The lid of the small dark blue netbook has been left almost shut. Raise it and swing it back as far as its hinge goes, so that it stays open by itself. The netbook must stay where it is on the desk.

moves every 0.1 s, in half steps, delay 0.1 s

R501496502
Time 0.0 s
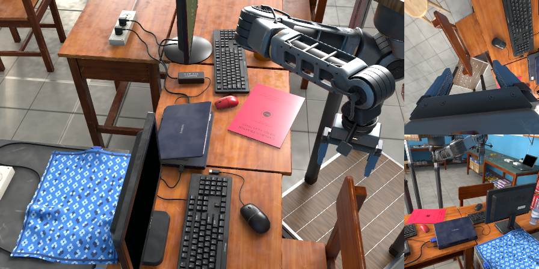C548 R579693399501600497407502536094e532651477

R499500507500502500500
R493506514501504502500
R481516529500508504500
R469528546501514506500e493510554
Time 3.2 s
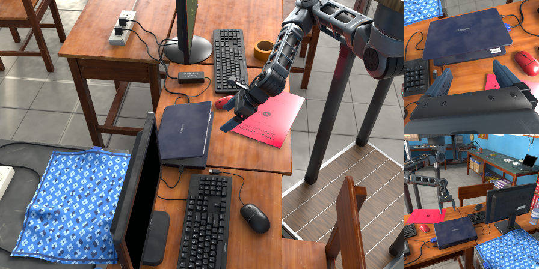C548 R515766509439579508512500599094e594699581

hold
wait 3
R504494500
hold
hold
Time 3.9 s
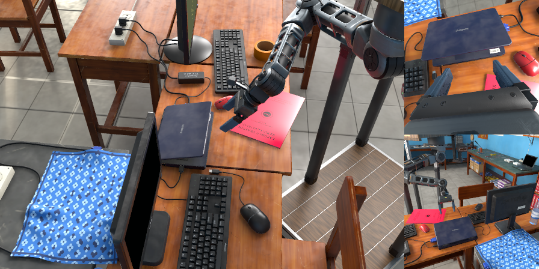C548 R516765509439579508512500599094e594698581

R502496499
hold
R500498500
R497508499
R493522499e497524493
R485538496e496538491
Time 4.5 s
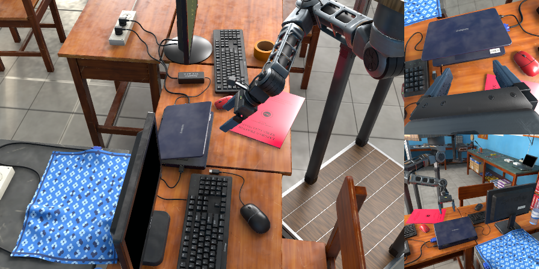C548 R515767509439579508512500599094e593701580

R477548493e489542487
R474550492e483538484
R472548493e481532483
R472536493
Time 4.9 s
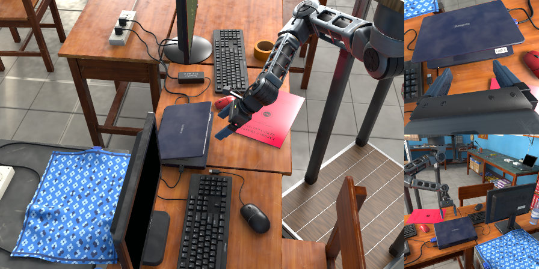C548 R510778507439579508512500599094e590709577

R474526492
R477514493
R478502495
R483488497
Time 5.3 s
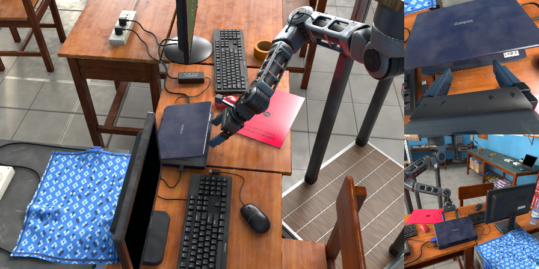C548 R504783506439579508512500599094e585711574

R488478499
R491472500
R494468501
R492460502
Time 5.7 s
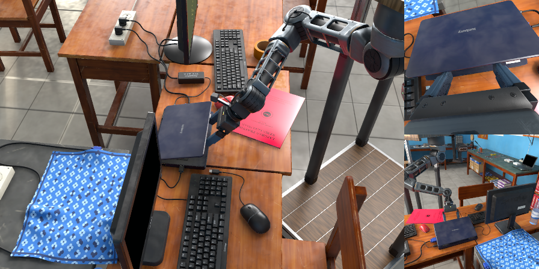C548 R501780506439579508512500599094e583708574

R487452502
R483446502
R477442502
R469438504
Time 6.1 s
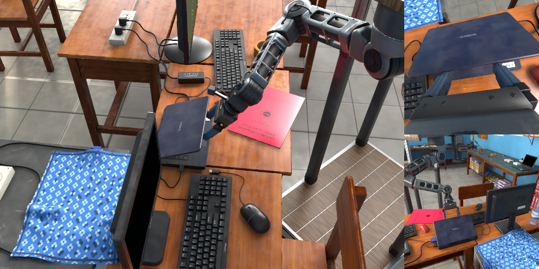C548 R498770506439579507512500599094e581701575

R463436507
R454434506499498503500
R448436507
R444442509501500502500
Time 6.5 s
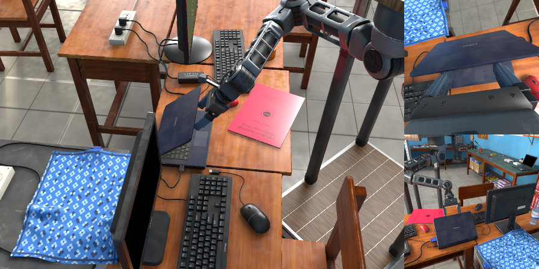C548 R489758507438579507512501599094e576691574

R440446509
R435454509
R431460509502500504500
R427470510
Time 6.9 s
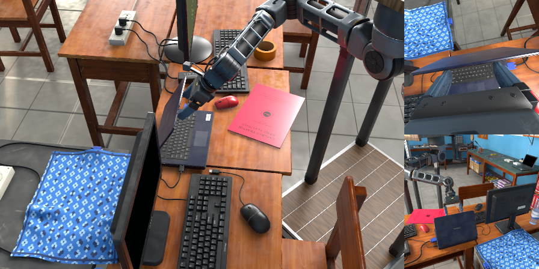C548 R475748509438578507512500599094e569685570

R427476510
R425486509499500503500
R425494509
R427504509
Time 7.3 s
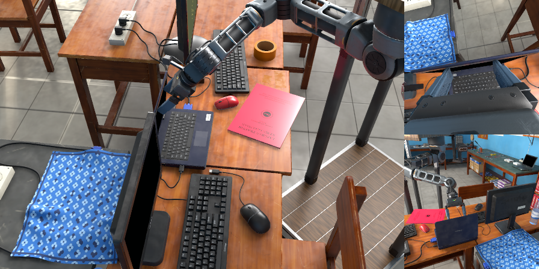C548 R459745511437578507511500599094e562684564

R427510509
R431516509
R440520509
R448522507
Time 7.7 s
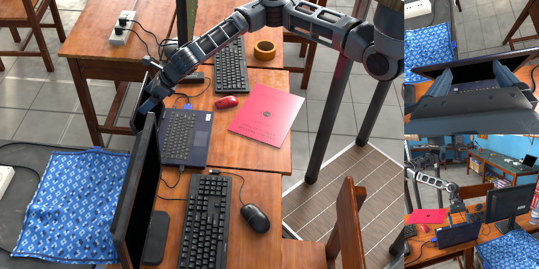C548 R443748513437577507511501599094e554687556

R454522506
R464520504
R475516503
R483512502
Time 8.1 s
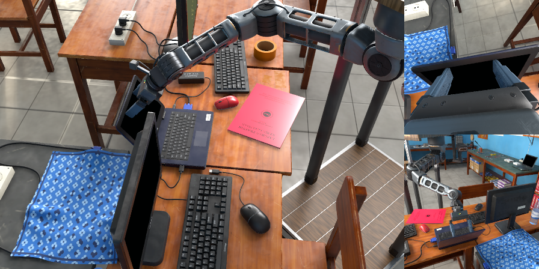C548 R433753514436577507512501599094e549691550

R486510502
R490506503
R496504500
R498500501
